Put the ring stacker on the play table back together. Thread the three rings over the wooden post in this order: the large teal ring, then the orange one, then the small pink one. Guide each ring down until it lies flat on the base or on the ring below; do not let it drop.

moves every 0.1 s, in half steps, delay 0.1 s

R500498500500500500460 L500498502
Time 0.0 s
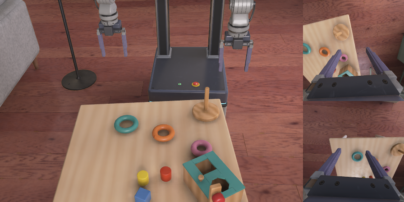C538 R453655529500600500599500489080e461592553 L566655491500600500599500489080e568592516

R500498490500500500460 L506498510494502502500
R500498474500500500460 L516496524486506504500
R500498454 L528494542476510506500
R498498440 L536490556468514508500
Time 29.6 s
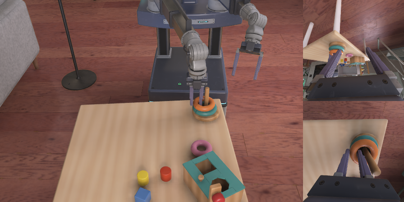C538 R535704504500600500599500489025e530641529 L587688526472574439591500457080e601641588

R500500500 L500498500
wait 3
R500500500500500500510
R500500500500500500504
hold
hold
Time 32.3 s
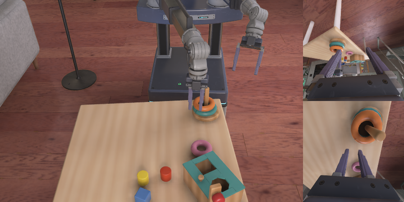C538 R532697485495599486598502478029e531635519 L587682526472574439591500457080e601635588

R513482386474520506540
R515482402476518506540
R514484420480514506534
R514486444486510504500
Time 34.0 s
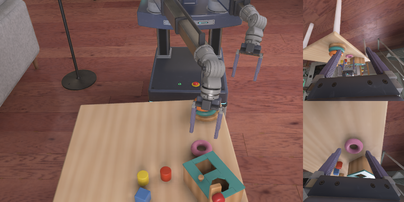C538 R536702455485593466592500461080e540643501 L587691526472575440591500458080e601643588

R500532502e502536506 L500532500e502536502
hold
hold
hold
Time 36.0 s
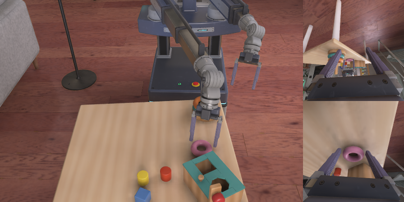C538 R536712455485593465592500461080e540654502 L587701526472574439591500457080e601654588

R500506502 L498506500
L498504500
R500502500
L500500500
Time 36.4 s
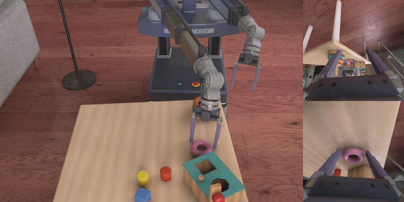C538 R536714456485593465592500461080e540656502 L587702526472574440591500457080e601656588

hold
hold
hold
R494498486
R488498472
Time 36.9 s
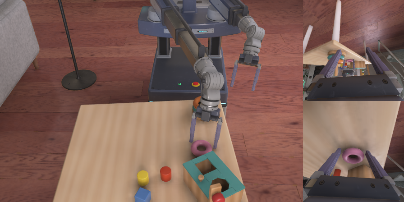C538 R536714455485593465592500461080e540656502 L587703525472574440591500457080e601656588

R486498468
R490498476
hold
hold
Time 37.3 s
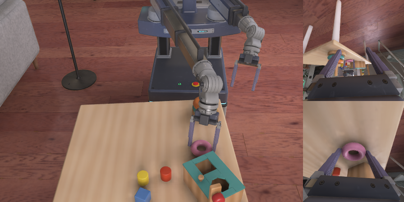C538 R534714450485593465592500461080e539656497 L587703525472574440591500457080e601656588

hold
R500498500498500500492
hold
R500498500500500500492
hold
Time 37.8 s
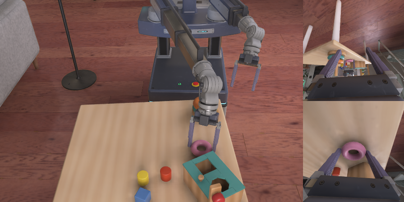C538 R534714450485592465592500461080e538656497 L587703525471574439590500457080e601656588

hold
R500496502500500500492
hold
R500496502500500500492
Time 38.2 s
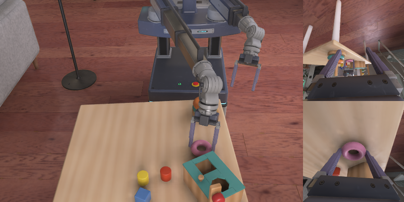C538 R534714450485593465592500461073e538656496 L587703525472574439591500457080e601656588

hold
R498498500
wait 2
R500494500 L500494502
R500484500e502488500 L500486502e500488500
R500470500e502474500 L500470502e500474500
R500454502e502460502 L500456500e500460500
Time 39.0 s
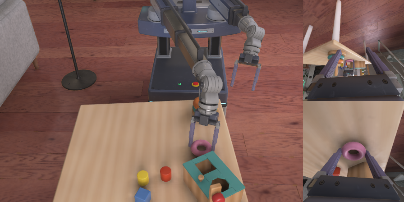C538 R534713450485593465592500461073e538655496 L587702526472574439591500457080e601655588

R500442502e502450504 L500442500e502450502
R500432502e504448510 L500432500e504448506
R500432500e504448508 L500432502e502448508
R500432500e502448506 L498434502e502448506
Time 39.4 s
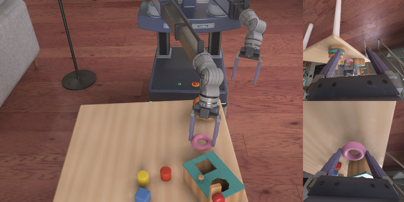C538 R534705450485592464592500461073e539647497 L587693525471574439590500457080e601647589

R498436500e500450502 L498440500e500450500
R500436502e500448502 L498440500e500448500
R500436502e500448502 L500440500e502448500
R500436500e500450502 L500440502e502450502
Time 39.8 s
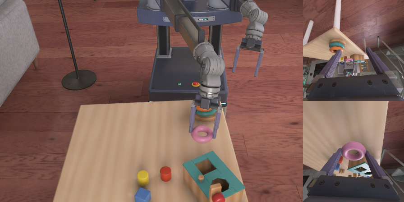C538 R534694450484592464592500461073e539637497 L587682525471573438590500457080e601637589

R498436500e500450500 L500440502e502450500
R498436500e500448500 L500440500e500448500
R498440502e500448500 L500442500e500448498
R500448502e498448494 L500450500e498448494
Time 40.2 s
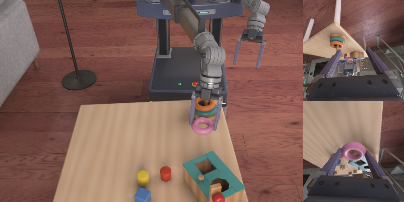C538 R534684450484592464592500461073e539627497 L587673526471573438590500457080e601627589

R500462500e498462494 L498464502e498462494
R500480500
hold
hold
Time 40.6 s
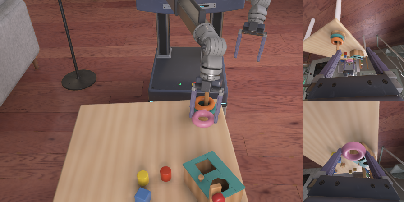C538 R534677450485593465592500461073e539619496 L587666526472574439591500457080e601619588

hold
R500496506
R504496528
R510496558
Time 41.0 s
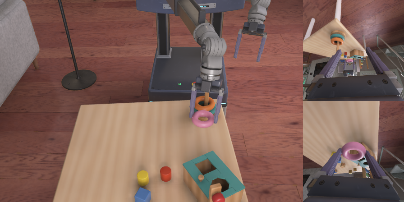C538 R534677450485593465592500461073e539619497 L587666526471574439590500457080e601619588

R519496592
R523496612
R523498622
R523498624
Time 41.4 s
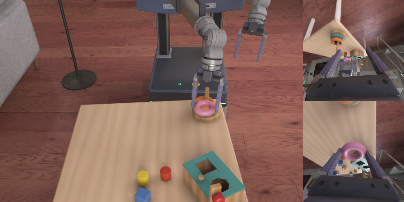C538 R538677467485592465592500461073e541619511 L587666526471574439591500457080e601619588

R525498626 L500498500
R523498622
R521498610
R517498592
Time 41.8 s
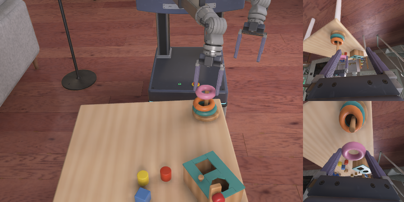C538 R542677491485592465592500461073e544619534 L587666525472574439591500457080e601619588

R512498564
R508498540
R504498520
hold
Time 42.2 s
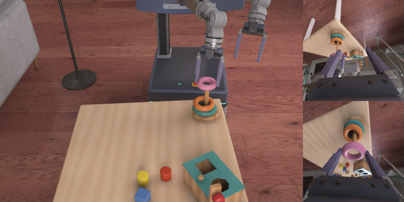C538 R544677502485592465592500461073e546619547 L587666526472574439591500457080e601619588

R500498504
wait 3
R498498500
R498506500e500510500 L500506500e500510500
R498522500e500524500 L500522500e500524500
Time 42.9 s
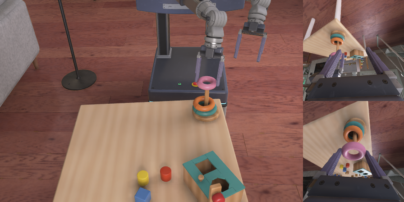C538 R545677503485593465592500461073e546619548 L587666526472574439591500457080e601619588

R500542500e500540498 L500542500e500540498
R500558500e498550494 L498558502e498550496
R500564500e498552492 L498562502e498552494
R498562500e498552494 L498562502e498552494
